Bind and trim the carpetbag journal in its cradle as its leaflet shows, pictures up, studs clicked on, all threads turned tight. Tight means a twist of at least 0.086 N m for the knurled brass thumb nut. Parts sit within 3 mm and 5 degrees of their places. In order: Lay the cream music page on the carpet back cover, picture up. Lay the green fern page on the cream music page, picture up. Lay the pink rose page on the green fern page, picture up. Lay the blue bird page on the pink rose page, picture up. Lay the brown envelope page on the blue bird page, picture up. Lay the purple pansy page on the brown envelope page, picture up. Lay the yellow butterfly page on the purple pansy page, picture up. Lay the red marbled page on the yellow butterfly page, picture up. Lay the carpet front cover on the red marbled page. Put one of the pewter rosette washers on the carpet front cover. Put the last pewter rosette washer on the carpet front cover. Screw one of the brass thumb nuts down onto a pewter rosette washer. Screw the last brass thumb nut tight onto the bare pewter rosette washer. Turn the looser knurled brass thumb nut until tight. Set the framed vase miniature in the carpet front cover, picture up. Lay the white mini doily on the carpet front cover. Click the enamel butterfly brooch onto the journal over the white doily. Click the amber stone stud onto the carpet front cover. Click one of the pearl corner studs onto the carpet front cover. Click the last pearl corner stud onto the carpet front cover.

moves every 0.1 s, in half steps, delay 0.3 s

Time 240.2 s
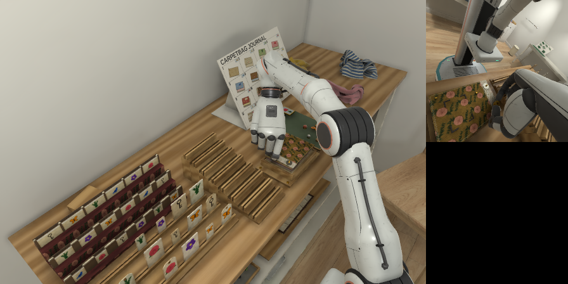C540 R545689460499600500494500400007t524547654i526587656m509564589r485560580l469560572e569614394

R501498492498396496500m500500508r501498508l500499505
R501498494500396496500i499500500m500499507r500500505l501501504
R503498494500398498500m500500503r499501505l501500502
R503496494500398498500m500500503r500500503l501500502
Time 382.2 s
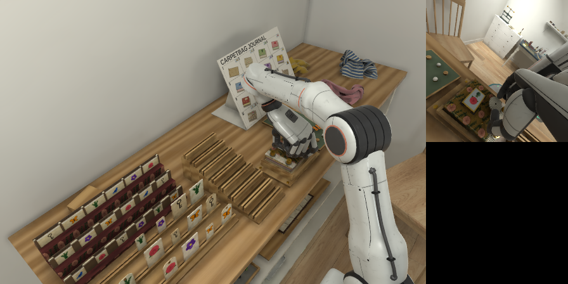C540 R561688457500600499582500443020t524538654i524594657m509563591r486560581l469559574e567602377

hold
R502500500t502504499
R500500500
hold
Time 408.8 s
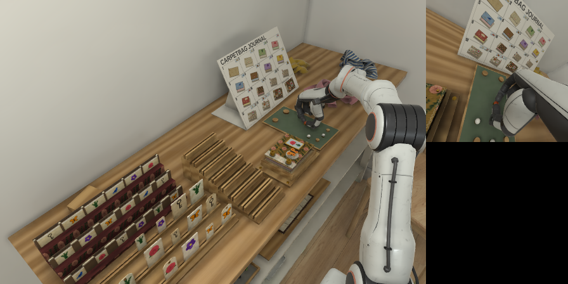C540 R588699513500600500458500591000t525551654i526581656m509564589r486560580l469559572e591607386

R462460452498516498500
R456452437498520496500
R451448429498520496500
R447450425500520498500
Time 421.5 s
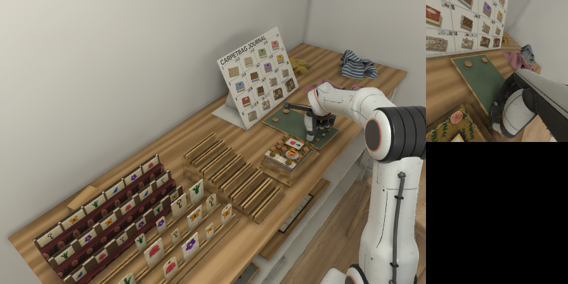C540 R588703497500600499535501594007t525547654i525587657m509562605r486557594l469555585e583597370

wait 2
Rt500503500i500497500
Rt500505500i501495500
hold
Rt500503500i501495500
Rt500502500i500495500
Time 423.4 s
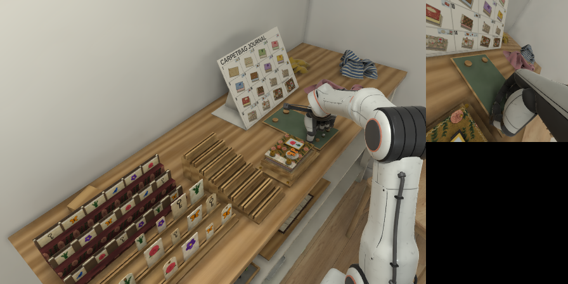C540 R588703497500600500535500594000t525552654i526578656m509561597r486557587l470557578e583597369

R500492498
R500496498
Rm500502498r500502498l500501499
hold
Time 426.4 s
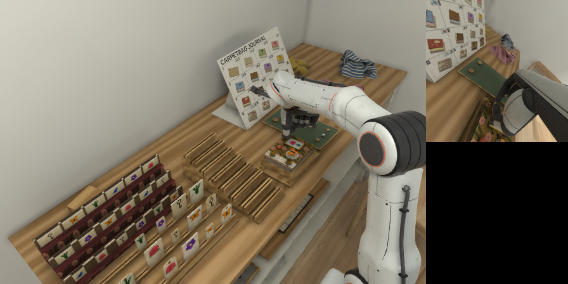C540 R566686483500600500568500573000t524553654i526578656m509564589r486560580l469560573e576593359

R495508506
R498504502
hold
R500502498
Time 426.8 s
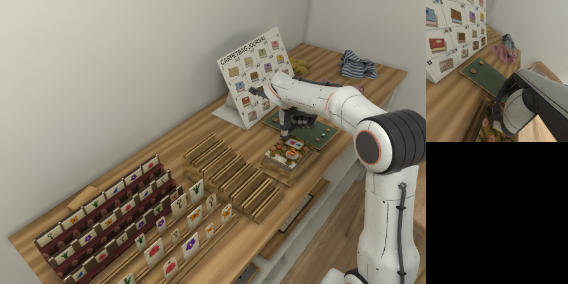C540 R565688485500600500568500573000t524553654i526578656m509564589r486560580l469560573e575594362

hold
hold
R500500500
hold
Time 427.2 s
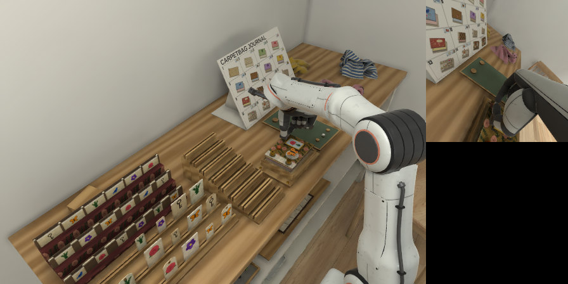C540 R565689485500600500568500573000t524553654i526578656m509564589r486560580l469560573e575594362

R500500498
R500500496
R500500496
R502500498
hold
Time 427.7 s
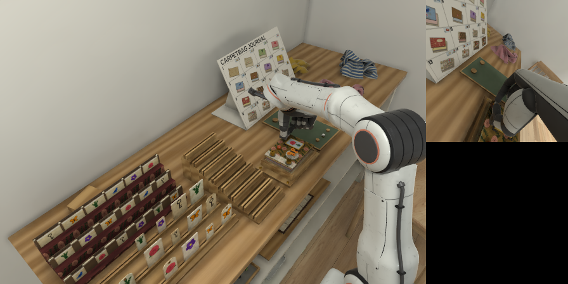C540 R565689485500600500568500573000t524553654i526578656m509564589r486560580l469560573e575594362

R500500498
R500500498
hold
R500500500
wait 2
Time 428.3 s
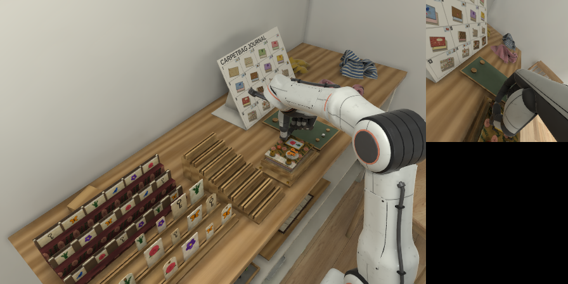C540 R565690485500600500568500573000t524553654i526578656m509564589r486560580l469560573e575594362

R500498498
Rt502513494i502488494r499501500
R500500498t503515493i503487493
R500504498i503486493
R500508498t502516492r500501499
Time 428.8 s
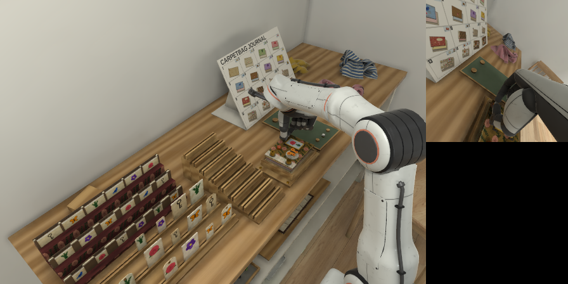C540 R565690485500600500568500573000t524553654i526578656m509564589r486560580l469560573e575594362

R500514498i501485492
R500522498
R500526498
R500526498
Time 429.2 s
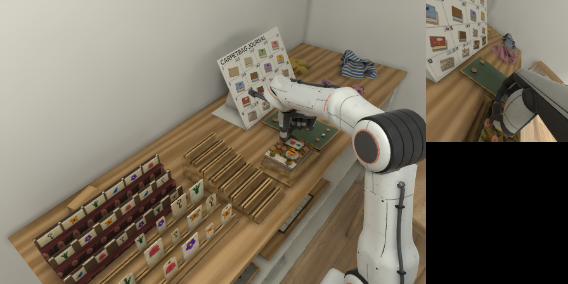C540 R565690485500600500568500573000t525553654i528579657m509564589r485561580l469560573e575594362

Rt502515494
hold
hold
R500510498
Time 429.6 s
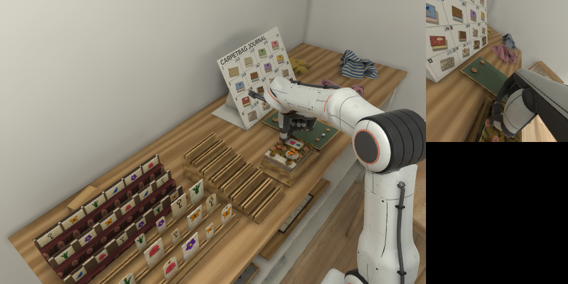C540 R565691485500600501568499573000t524552653i526578656m509564589r486561579l469560572e574594363

R500500496
R500494498
R500492498
R500492498t502513493i503486492
Rt502509496i502491495r500501499l500500499
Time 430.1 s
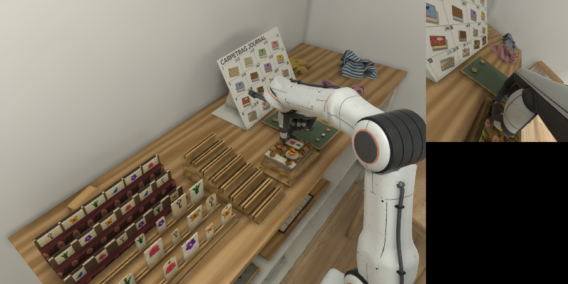C540 R565691485500600500568500573000t524553654i526578657m509564589r486561579l469560572e575595362

Rt501507497i501493496
Ri501493496
hold
hold
R500500498t502509496i502491495r500500501l501499501
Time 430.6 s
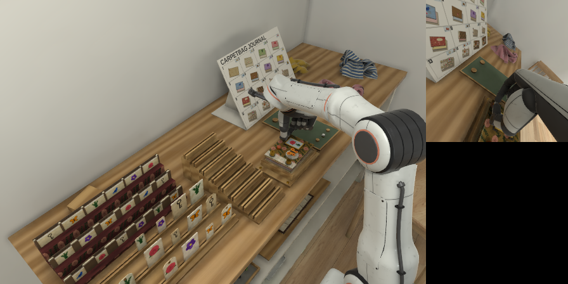C540 R565690485500600500568500573000t524553655i526578657m509564589r486562579l468560572e575594362

R500504498i502490495
R500510498
R500516498t501511495i502489494
R500524498t502513494i503487493
R500530498t502515493i503486492
R500530498t503517492i503484491
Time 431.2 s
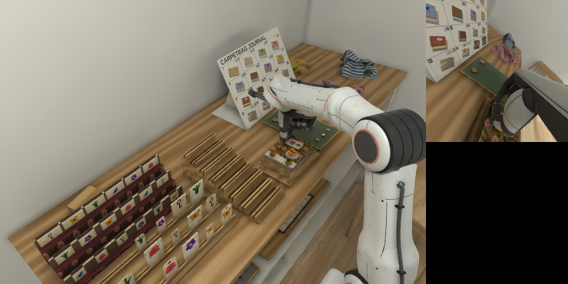C540 R565690485500600500568500573000t524553654i526578657m509564589r486561580l469559572e575594363

Rt503519491i502482490
Rt504522490i503480489
hold
hold
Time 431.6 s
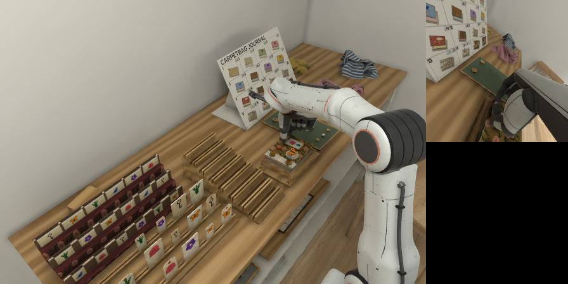C540 R565691485500600502568499573000t523552653i527578656m509564589r486561580l469559572e575594363

R500512496
R500498496
R500494496
R500490496
hold
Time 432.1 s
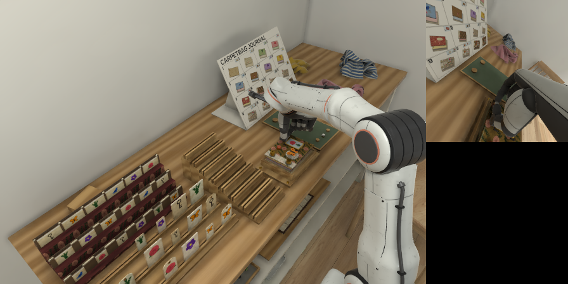C540 R565691485500600501568500573000t523552654i527578656m509564589r486561580l469559572e575595363

hold
hold
hold
hold
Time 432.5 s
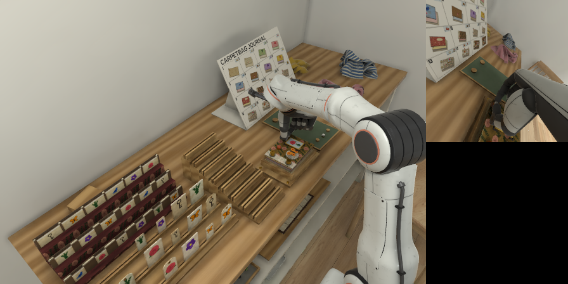C540 R565690485500600500568500573000t524553655i527578657m509564589r486561580l469559572e575594362

Rt502511495i502489494
Rt499500500i500499500
Rt500499500i500501500
Rt500498500i500502500
Rt500497499i500502499
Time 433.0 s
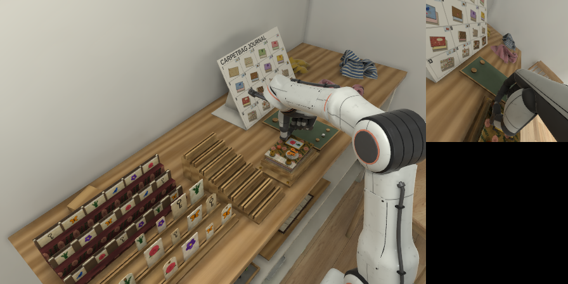C540 R565690485500600500568500573000t524553655i527578657m509564589r486561580l469559572e575594362

Rt500497500i499503500
Rt501495500i499507499m500499506r500497504l501498503
Rt501497500i499505499m500499508r500498504l501496505
Rm500499508r500497509l501498507
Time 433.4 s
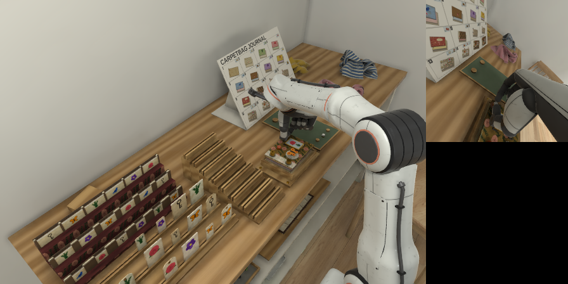C540 R565690485500600500568500573001t523550654i527581657m509564589r486561580l469559572e575594362

Rm499500508l501499505
R500500500m499499508r500500505
Rm500498505r500500503l501500502
Rm500500503r500500503l500500502
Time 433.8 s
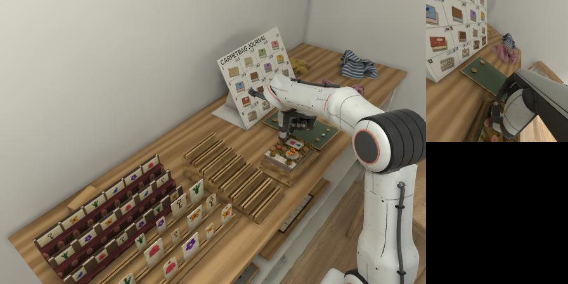C540 R565690485500600500568500573007t524547654i525586656m509563597r486558587l469556579e575594362

Rm500501502r500500503l500500503
R502492498r500500503
R506484501500502500500m500500501r500499502l501500502
R516476506500510500500
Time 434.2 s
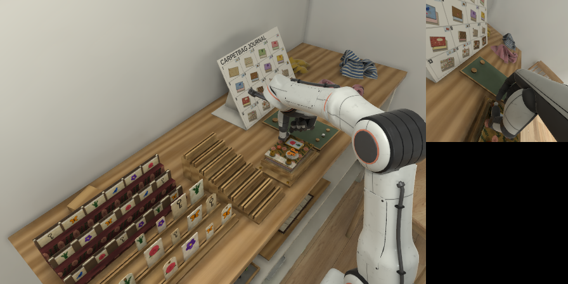C540 R565690485500600500568500573006t524547654i525587656m509561604r486558592l469556582e575594362

R531472511502520500500
R550478519502532502500
R568494527500542502500
R579514532500550500500
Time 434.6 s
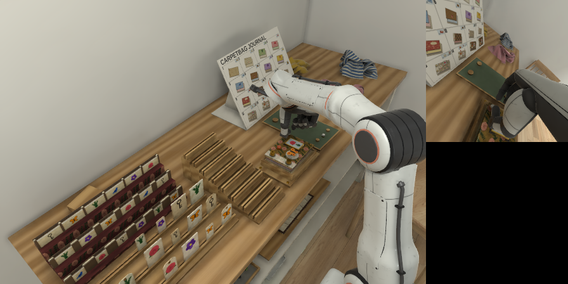C540 R567686486500600500572500570006t524547654i525587656m509562605r486557594l470556584e575595363

R585532530498556500500
R580542526498552498500
R567546518498544496500
R549540513498534496500
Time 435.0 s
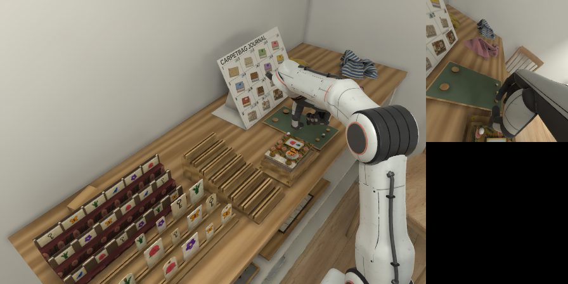C540 R582687492498600501591501542006t524547654i525587656m509562605r486557594l470556584e575598371

R531528507500524498500
R518514502500514498500
hold
hold
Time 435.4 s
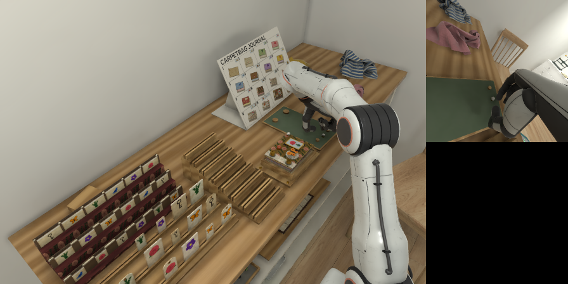C540 R595696496499600500599501512006t524547654i525587656m509562605r486557594l470556584e576606386

hold
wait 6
R506504501
R514510503
R520516504
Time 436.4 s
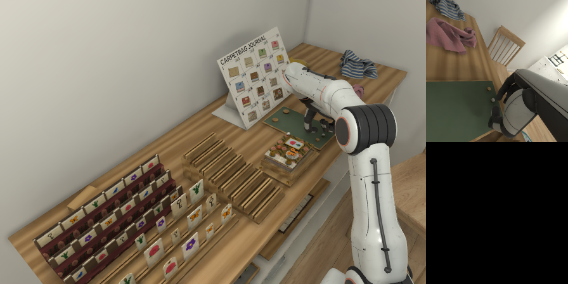C540 R597697496500600500600500508006t524547654i525587656m509562605r486557594l470556584e576608388

R522518502
R514518501
R506516501
R502512498
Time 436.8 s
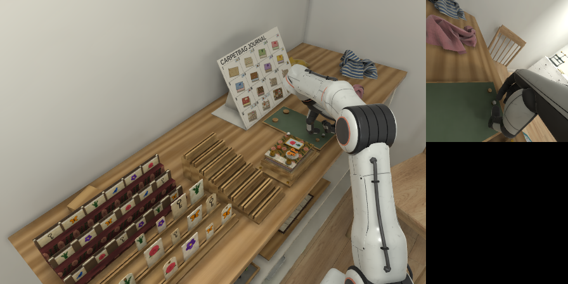C540 R600700497500600500600500508006t524547654i525587656m509562605r486557594l470556584e577609389

R500506498
R500502498
hold
hold
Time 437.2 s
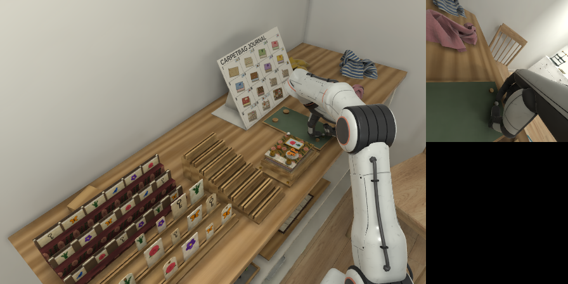C540 R601704497500600500600500508006t524547654i525587656m509562605r486557594l470556584e578610391

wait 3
R500496496
hold
R500496498
hold
hold
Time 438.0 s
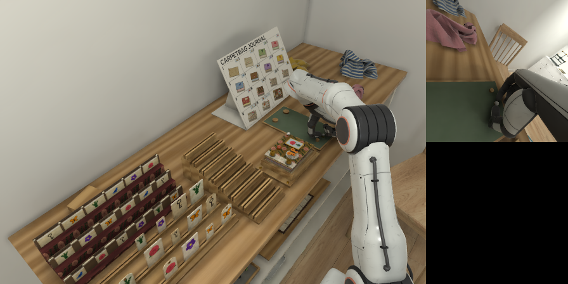C540 R602704497500600500600500508006t524547654i525587656m509562605r486557594l470556584e578610390

Rt500503500i500498500
Rt500505500i500495500
hold
Rt500503500i500495500
Rt500502500i501495500
Rt500502500i501495500
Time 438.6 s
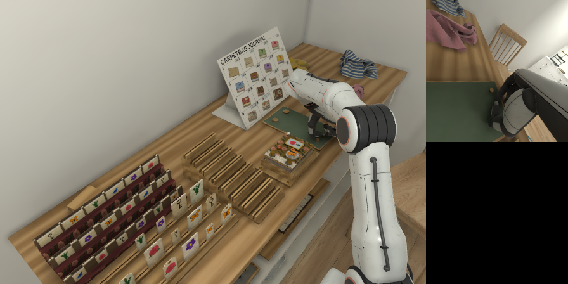C540 R602704497500600500600500508003t524549654i525585657m509562605r486557594l470556584e578610390

Rt500503500i500498500
Rt500502498i500497498m500500499r500500499l500500499
Rt501506496i501493495m500500496r500500496l500500497
Rt501509495i502490494m500500495l501500496
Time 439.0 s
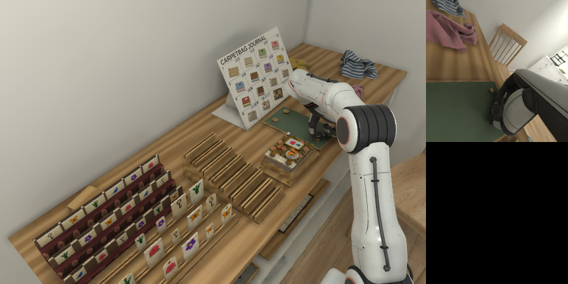C540 R602704497500600500600500508000t524552655i526580657m509561605r486557594l470556584e578610390

Rm500500495r500500496l501501496
R500494498t502510496m500500495r500500496l501501496
R498488498i502490495m500500496r500500496
R498480498m500500496r500501496l500501497
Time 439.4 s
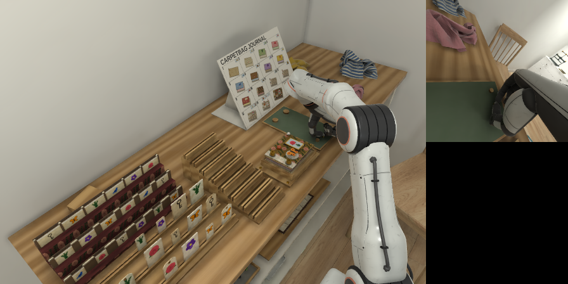C540 R602704497500600500600500508000t524553654i526579656m509562602r486557591l470556582e578610390

R500476498t502510495m500500496r500501496l500501497
R500478498
R500486498m500500496r499501496l500501497
R500492498
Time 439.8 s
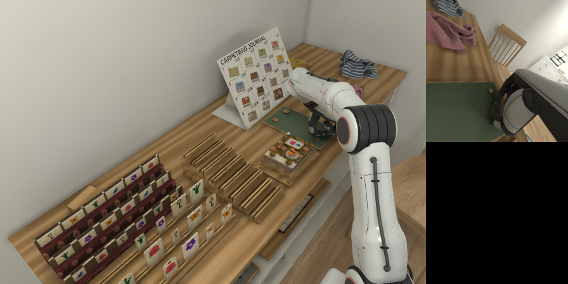C540 R601702497500600500600500508000t524553654i526579656m509562596r486557586l470557577e578609390

Rm500501497r499501497l500501498
hold
Rm500502498r500502499l500501499
hold
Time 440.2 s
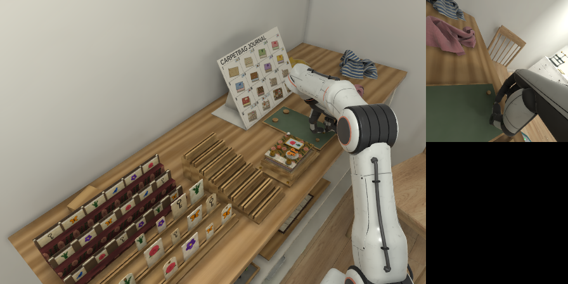C540 R601699497500600500600500508000t524553654i526579656m509562591r486558582l469558574e578609389

R497494492500496500500
R491486485500488500500r499502499
R485472472500478502500
R476462460500466502500
R467450447500454502500
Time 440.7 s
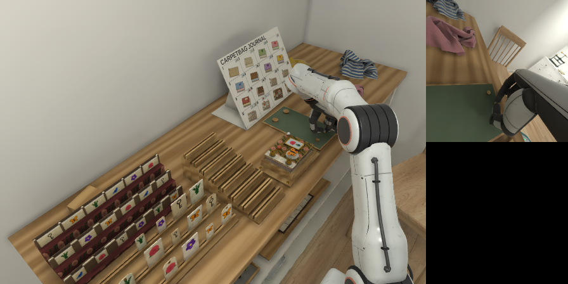C540 R601699497500600500600500510000t524553654i526579656m509564589r486560580l469560572e578608389

R458446434500446502500
R455454425502442502500
R453468423502442500500
R458484432502450500500
